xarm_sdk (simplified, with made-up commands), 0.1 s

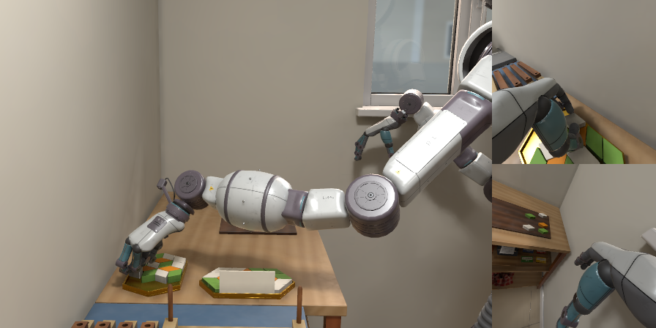R 528 -315 1003, 0 -1 -100, 100 0 0, 119, tips 21 -14 152, 30 130 154, 6 130 155. L 746 739 849, 38 0 -93, 5 -100 2, 13, tips 25 -34 133, 26 -80 135, 9 -55 79. Base. Camera -196 1636 1384, 55 -81 -20, -83 -56 1
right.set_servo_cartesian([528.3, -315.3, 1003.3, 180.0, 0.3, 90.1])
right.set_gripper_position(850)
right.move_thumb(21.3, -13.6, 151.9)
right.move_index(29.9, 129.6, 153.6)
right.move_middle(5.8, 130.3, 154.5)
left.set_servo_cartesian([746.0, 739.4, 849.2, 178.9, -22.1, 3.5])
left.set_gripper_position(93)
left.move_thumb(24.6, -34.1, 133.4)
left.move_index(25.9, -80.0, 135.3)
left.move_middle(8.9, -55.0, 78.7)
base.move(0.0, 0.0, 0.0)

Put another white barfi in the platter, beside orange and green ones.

right.set_servo_cartesian([528.0, -314.8, 1003.5, 180.0, 0.3, 90.1])
right.move_thumb(21.2, -13.5, 151.9)
left.set_servo_cartesian([747.1, 737.2, 841.2, 178.9, -22.2, 3.4])
left.set_gripper_position(0)
left.move_thumb(25.2, -42.0, 130.2)
left.move_index(27.5, -72.9, 132.0)
left.move_middle(8.9, -55.0, 78.6)
